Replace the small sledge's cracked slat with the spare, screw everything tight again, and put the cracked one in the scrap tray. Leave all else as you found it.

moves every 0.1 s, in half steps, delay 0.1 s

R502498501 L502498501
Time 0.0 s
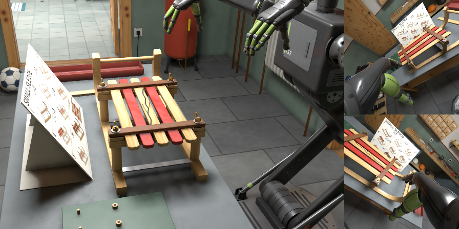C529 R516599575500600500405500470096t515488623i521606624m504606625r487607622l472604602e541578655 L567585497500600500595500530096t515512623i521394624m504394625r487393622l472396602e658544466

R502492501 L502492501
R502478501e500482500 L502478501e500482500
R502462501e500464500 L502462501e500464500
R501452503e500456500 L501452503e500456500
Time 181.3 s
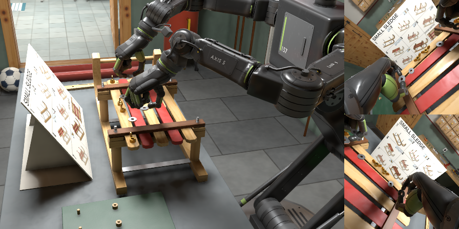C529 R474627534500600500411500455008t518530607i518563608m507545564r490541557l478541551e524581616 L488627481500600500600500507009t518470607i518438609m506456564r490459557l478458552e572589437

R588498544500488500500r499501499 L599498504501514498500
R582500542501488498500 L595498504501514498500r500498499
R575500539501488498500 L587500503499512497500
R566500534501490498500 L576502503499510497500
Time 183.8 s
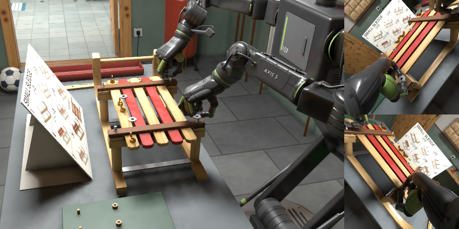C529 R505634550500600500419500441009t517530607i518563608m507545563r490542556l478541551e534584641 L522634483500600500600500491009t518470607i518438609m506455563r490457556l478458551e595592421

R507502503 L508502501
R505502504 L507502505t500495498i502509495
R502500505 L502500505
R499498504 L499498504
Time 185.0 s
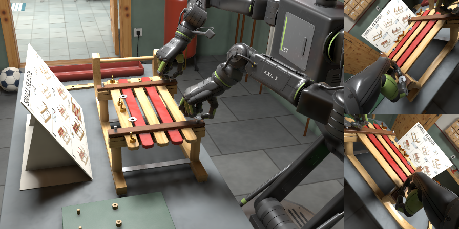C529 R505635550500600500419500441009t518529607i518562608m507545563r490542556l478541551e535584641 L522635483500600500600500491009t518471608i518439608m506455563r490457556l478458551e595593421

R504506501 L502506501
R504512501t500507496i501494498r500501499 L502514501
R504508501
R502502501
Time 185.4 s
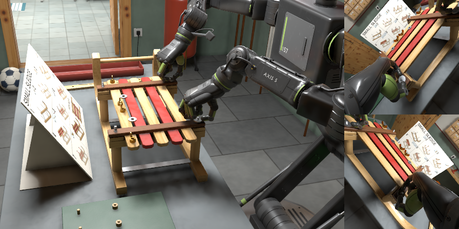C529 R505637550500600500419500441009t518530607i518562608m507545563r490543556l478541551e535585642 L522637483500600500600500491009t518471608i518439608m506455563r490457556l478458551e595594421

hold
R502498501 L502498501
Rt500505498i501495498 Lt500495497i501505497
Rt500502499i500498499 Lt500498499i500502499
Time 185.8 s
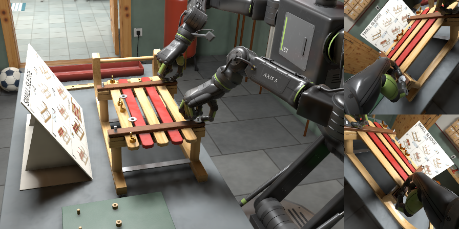C529 R505637550500600500419500441008t518530607i518563609m507545563r490543556l478541551e535585642 L522637483500600500600500491009t518471608i518439608m506455563r490457556l478458551e595594421

Rt500499500i500501500 Lt500501500i500499500
Rt500496500i500503500 Lt500504501i500497500
Rt499494500i499506500 Lt500506500i500494500
Rt499496500m500499505r500498504l500500503 Lt499503499i499494500m500501505r500502504l500502504
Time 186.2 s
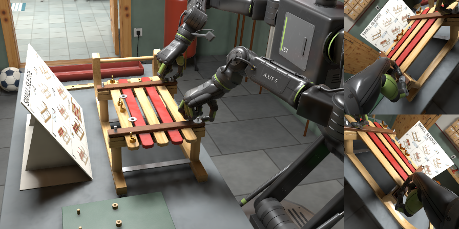C529 R505637550500600500419500441014t518526607i517566609m507545563r490543556l478541551e535585642 L522637483500600500600500491015t518475608i518435608m506455563r490457556l478458551e595594421

Ri500503499m500500506r500499503l500499503 Lm500501506l500501503
Ri500501499m500500506r500498506l501498506 Lm500500506r500502507l501502506
R502494501m500500506r500499504 L502494501t500499499m500500506r500500504l500500503
R502478501l500500503 L502478501m500500505r500500504l500500503
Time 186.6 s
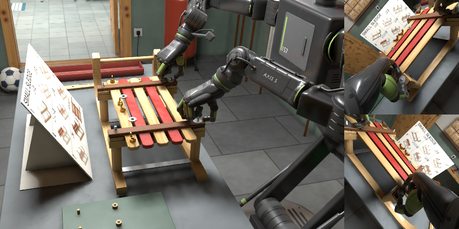C529 R505637550500600500419500441017t517525607i517569608m507544570r490541561l478540556e535585642 L522637483500600500600500491017t517475607i517432608m506456569r490459562l479460556e595594421

R499462497m500500503r500500502l500500502 L497462501m500500504l500500502
R487462489r500500502 L484462502r500500502
R472472479r500500502e484482475 L464472504e472484513
R450488464r500500502l501500501e475488458 L440488507r500501501l500501501e457490522
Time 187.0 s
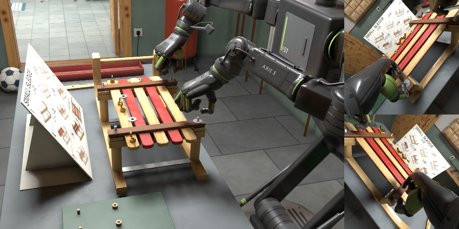C529 R502630548500600500419500441017t517525607i517569608m507544574r490540564l478539559e533582639 L518630483500600500600500491016t517475606i517432608m506456574r490459565l478460558e592591422

R433498451r500500502e468498443 L419498510r500501501e445496532
R427504444e469504437 L408504512
R423502443e471504431 L403502512l501500501
R427502444e475504431 L408502512
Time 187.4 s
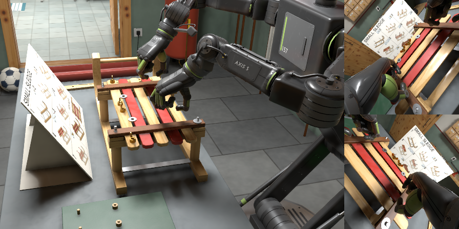C529 R488630537501600500420501441017t517525607i517569608m507544574r490540566l479539559e528582628 L501631485501600500600499491016t517475606i517432608m506456574r490460566l478461559e582590429

R432502448 L415502510499498502500
R442502456 L426500510
R452502464 L439500509
R464500471 L455500506
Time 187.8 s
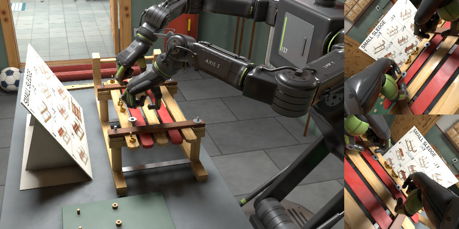C529 R473631526501600500419501441017t517525607i517569608m507544574r490540566l479539559e523583613 L482631487501600500600499492016t517475606i517432608m506456574r490460566l479461560e570590440

R474498479 L468498505
R486498491 L484498502
hold
hold
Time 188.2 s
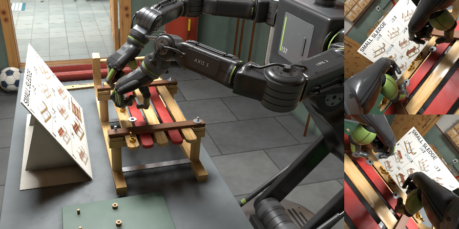C529 R468631522500600500419500441017t517525607i517569608m507544574r490540566l479539559e522584606 L476632488501600500600499492016t517475606i517432608m506456574r490460566l479461560e566590446

R504498501500500500500
hold
hold
hold
R501520498 L503518497
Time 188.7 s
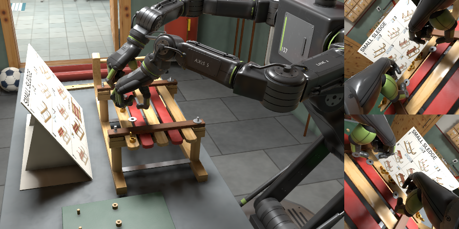C529 R468631522500600500419500441017t517525607i517569608m507544574r490540566l479539559e522584606 L476632488500600500600500492016t517475606i517432608m506456574r490460566l479461560e566591445

R499540497 L505538493
R501544498 L505542493
R503532499e500512496 L503534497
R504516501 L504518501501500503500
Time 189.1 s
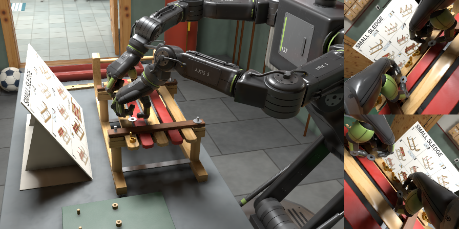C529 R467640522500600500419500441017t517525607i517569607m507544574r490540566l479539559e522588605 L476640486500600500600500492016t517475606i517432608m506456574r490460566l479461560e567595445

R504502501
Rt500501500
hold
Rt501505500i501496501 Lt500495500i500504500
hold
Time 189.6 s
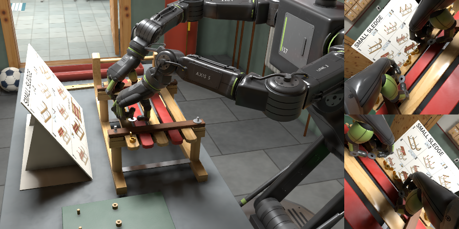C529 R468640522500600500419500441016t517525607i517569607m507544574r490540566l479539559e522588605 L477641486499600500600501492016t517475606i517432607m506456574r490460566l479461560e567596444

Ri500496501 Li500504500
Rt500502500i500495501 Li500504500
Li500504500
Rt500502500i501495500 Lt500501500i500500501
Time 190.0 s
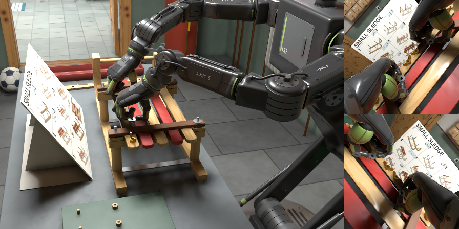C529 R467640521500600500419500441009t518530607i518564608m507544574r490540566l479539559e522588605 L477641486499600500600501492009t517470606i518436607m506456574r490460566l479461560e567596444

Rt500500499i500499499 Lt500500499i500501499l500500499
Rt500502498i500497498m500500498r500500498l500500498 Lt501497498i501503498m500500497r500500497l500500497
Rt500505497i501495497m500500497r500500497 Lt500498499i500503499
Rm500500497r500500497l501500497 Lt500497499i500504499m500500497r500500497l500500497
Rt500505498i501493498m500500497r500500497 Lt500497499i501505499m500500497r500500497l500500498
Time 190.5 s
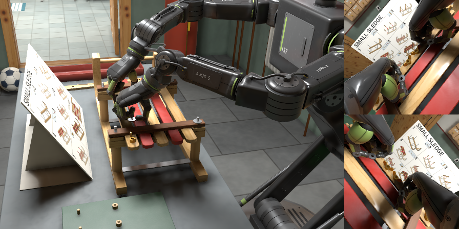C529 R468640521500600500419500441008t518530606i518563607m507544571r490540564l479539558e522588605 L477641486499600500600501492009t517470606i518437607m506456571r490460563l479461557e567596444

R502498501m500500497r500500497l501500498 L502496501t500496498i501506498m500500497r500500497l501499498
R502492501m500500497r500500497l500500498 L502492501t500495498i501507498m500500497r500500497l501499498
R502484501 L502484501
R504474501m500500497r500501497l500500498 L502474501i501507497m500500497r500499497l500500498
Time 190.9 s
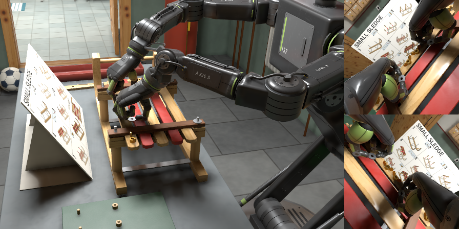C529 R467639521500600500419500441008t518530607i518563608m507544567r490540560l479539555e522587605 L477639486500600500600500492009t517470606i518437608m507456568r490460560l479460554e567595444

R504462501 L504462501
R501454503m500500497r500501498l500501498 L503454499m500500497l500499498e495470502
R490454509 L495454490e494472504
R478462517m500501498r500501498l500501498 L490460477t500494497m500499498r499499499
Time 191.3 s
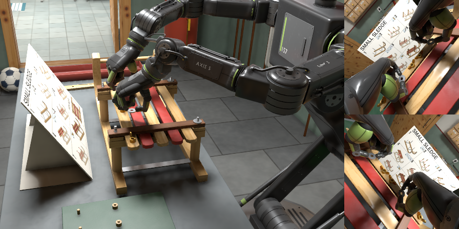C529 R467631522500600500419500441008t518530607i518563608m507544564r490541558l479540553e522584605 L476632486499600500600501492009t517470607i518437608m507456564r490459557l479459552e567591444

R461474530 L480474458
R448488540 L471486442
R448496540r499502499l500501500 L471494442r500499499l500499499
R454498536 L476498450
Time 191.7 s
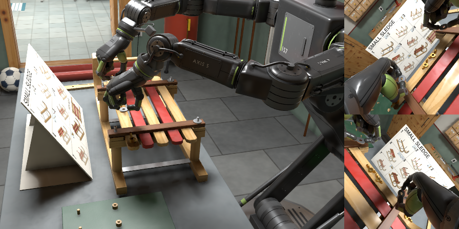C529 R456627530500600500419500441009t518530607i518563608m507545563r490542556l478541551e522583605 L470627474500600500600500492009t517470607i518437608m507455563r490458557l478458551e566589445

R466498528 L483500461
R477498521 L490498470
R489500511 L496498483
hold
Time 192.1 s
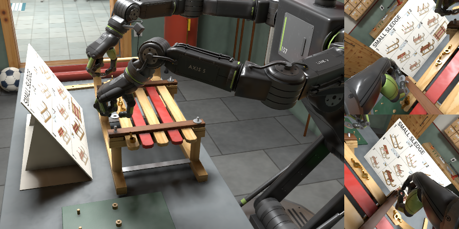C529 R449627534500600500419500441009t518530607i518563608m507545563r490543556l478542551e522584604 L467628467500600500600500492009t517470607i518437608m507455563r490458556l478458551e565589446

hold
hold
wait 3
R502506501 L504506501
R502516501 L504516500
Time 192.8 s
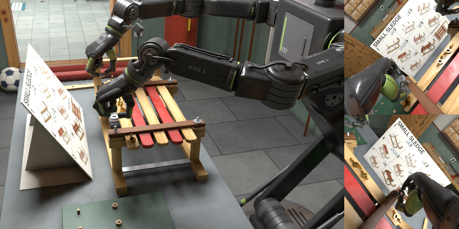C529 R449627534500600500419500441009t518530607i518563608m507545563r490543556l478542551e522584604 L467628467499600500600501492009t517470607i518437608m507455563r490458556l478458551e565589446

R502520501 L504520500
R502518501 L503520499
R501518503 L503518499
R503514503 L504514500
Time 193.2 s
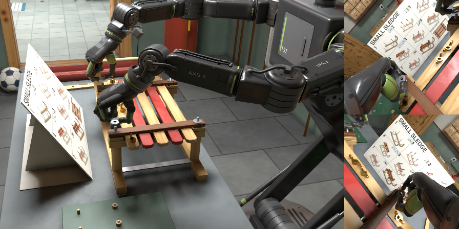C529 R449632534500600500419500441009t518530607i518563608m507545563r490543556l478542551e522587604 L467633467499600500600501492009t517470607i518437608m507455563r490458556l478458551e565592446

R502508501 L502508501
R501502498 L500502500
Re498498489 L501500498
R503504497 L503500497
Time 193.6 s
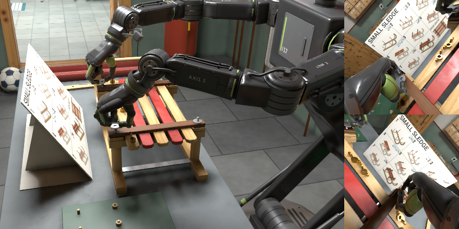C529 R449634534500600500419500441009t518530607i518563608m507545563r490543556l478542551e522588603 L467635467499600500600501492009t518470607i518437608m507455563r490458556l478458551e565593446

R507504498 L505500498
R508504501 L506500500
R507504505 L505498504
R504504506 L502498505
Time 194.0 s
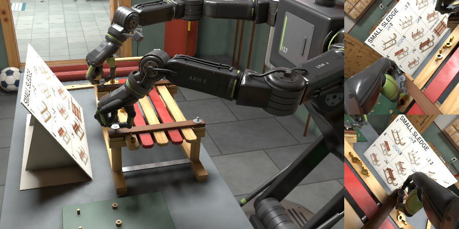C529 R449634534500600500419500441009t517530606i518563608m507545563r490543556l478542551e522587604 L468635467499600500600501492009t518470607i518437608m507455563r490458556l478458551e566593445

R502504507i502492496 L500498504
R500506506 L499498504
R499506502 L497498501
R498506499 L499498497
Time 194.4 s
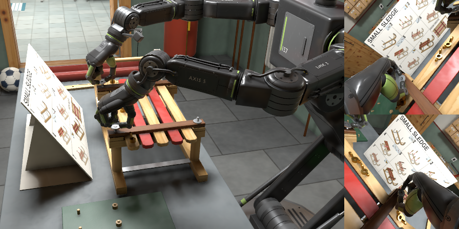C529 R449634534500600500419500441009t518530606i518563608m507545563r490543556l478542551e522587604 L467635467499600500600501492009t518470607i518437608m507455563r490458556l478458551e565593446

R502506501 L501500498
R504508501 L504500501
L504500501
R506506502
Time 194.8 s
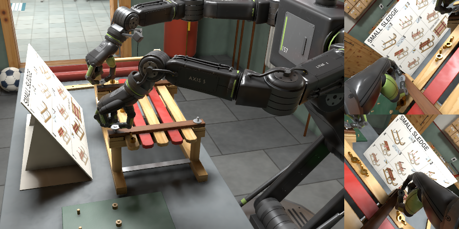C529 R449634534499600500419499441009t518530606i519563608m507545563r490543556l478542551e522587604 L467635467499600500600501492009t518470607i518437608m507455563r490458556l478458551e566593446

hold
hold
R504502501
R504498501
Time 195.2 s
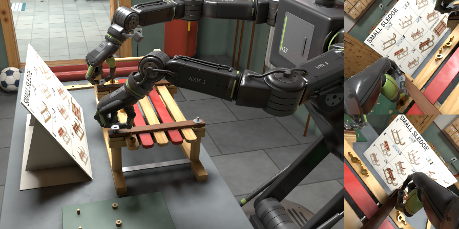C529 R449634534499600500419499441009t518530606i519563608m507545563r490543556l478542551e522587604 L467636467499600500600501492009t518470607i518437608m507455563r490458556l478458551e566593446

R500500500
R498502499
R503502497
R508502497
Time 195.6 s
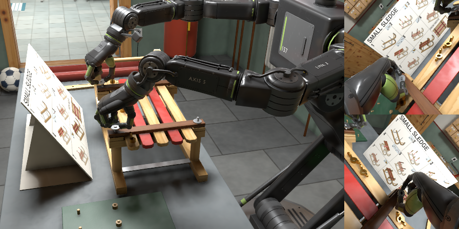C529 R449634534500600500419500441009t518530606i519563608m507545563r490543556l478542551e522587603 L467635467499600500600501492009t518470607i518437608m507455563r490458556l478458551e566593446

R511502500
R513502505
R509504510
R502504511
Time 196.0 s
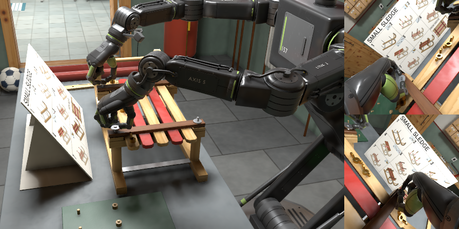C529 R450634534500600500419500441009t518530606i519563608m507545563r490543556l478542551e522587605 L467636467499600500600501492009t518470607i518437608m507455563r490458556l478458551e566593446

R496502509
R493502506
R494498498
R498498495
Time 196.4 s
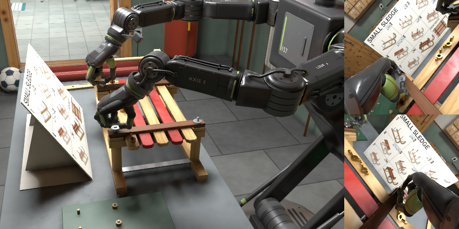C529 R449635534500600500419500441009t518529607i519562607m507545563r490543556l478542551e522588604 L468635467499600500600501492009t518470607i518437608m507455563r490458556l478458551e566593446

R501498492
R505498491
R506498496
R504498501
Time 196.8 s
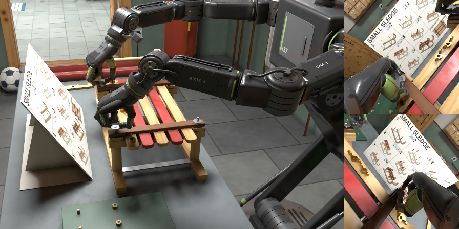C529 R449635534500600500419500441009t517529608i519561607m507545563r490543556l478542551e522588603 L467636467500600500600500492009t517470607i518437608m507455563r490458556l478458551e566593446

R504498501
hold
Rt502506497
hold
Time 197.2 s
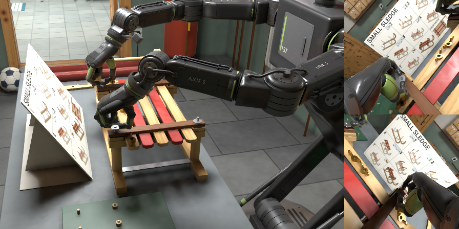C529 R449635534500600500419500441009t517529608i519562607m507545563r490543556l478542551e522588604 L467636467499600500600501492009t517470607i518437608m507455563r490458556l478458551e566593446

hold
R504498500
R504502500 L503502499
R504510501 L503508499
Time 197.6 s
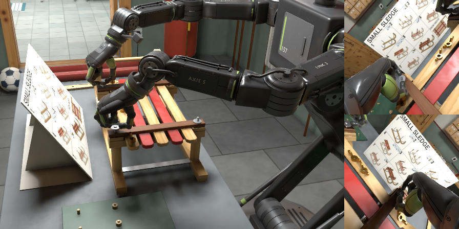C529 R449635534500600500419500441009t518529608i519562607m507545563r490543556l478542551e522588604 L467636467499600500600501492009t517470607i518437608m507455563r490458556l478458551e566593445

R504512501 L504510501
hold
hold
L503498499
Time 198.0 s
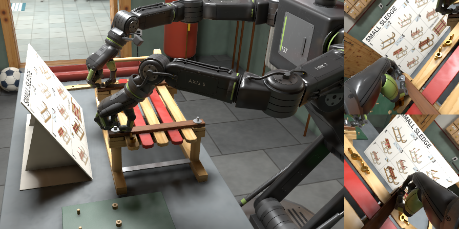C529 R449637534500600500419500441009t519529607i519562607m507545563r490543556l478542551e522589604 L467637467499600500600501492009t517470607i518437608m507455563r490458556l478458551e566594446

hold
Rt500503499i500497499 Lt500497499i501504499
Rt499500500i500499500 Lt499500500i500501500
Rt500498500i500502500 Lt500502500i500498500
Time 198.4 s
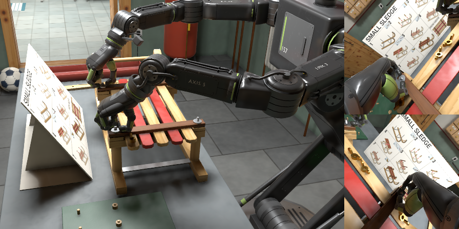C529 R449637534500600500419500441009t519529607i518562608m507545563r490543556l478542551e522589604 L467637467499600500600501492009t517470607i518437608m507455563r490458556l478458551e566594446

Rt500495501i500504500 Lt500505500i499495500
Rt499494500i499507500m500499503r500499502l500499501 Lt500505501i499494500m500501503r500501502l500501501
Rt499497499m500499507r501496503l500500503 Lt500503500m500501507r500503503l501502505
Ri499503500m500498507r500499505l500499503 Lm500502507r500501506l500501503
